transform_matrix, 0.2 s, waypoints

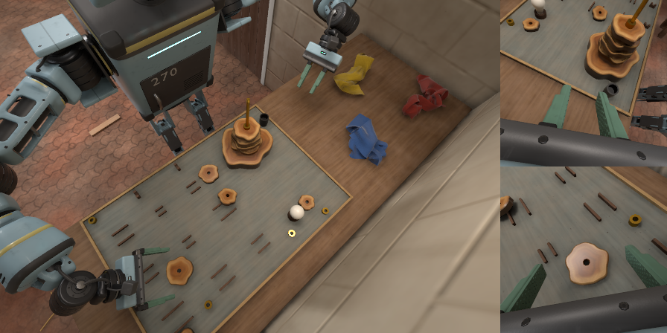R 581 -384 83, 31 64 -71, 90 -43 0, 110. L 416 290 203, 19 -68 -70, -96 -27 0, 36. Base. Camera 706 -228 794, -29 29 -91, 64 76 4
right matrix: 0.302 0.902 0.308 0.581 0.640 -0.431 0.636 -0.384 0.707 0.005 -0.708 0.083; gripper: 0.110
left matrix: 0.190 -0.962 0.194 0.416 -0.676 -0.271 -0.685 0.290 0.712 -0.001 -0.703 0.203; gripper: 0.036
base: 0.000 0.000 0.000

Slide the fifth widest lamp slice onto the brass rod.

right matrix: 0.297 0.905 0.304 0.584 0.644 -0.425 0.636 -0.377 0.705 0.007 -0.709 0.076; gripper: 0.091
left matrix: 0.190 -0.962 0.193 0.416 -0.676 -0.271 -0.685 0.290 0.711 -0.001 -0.703 0.204
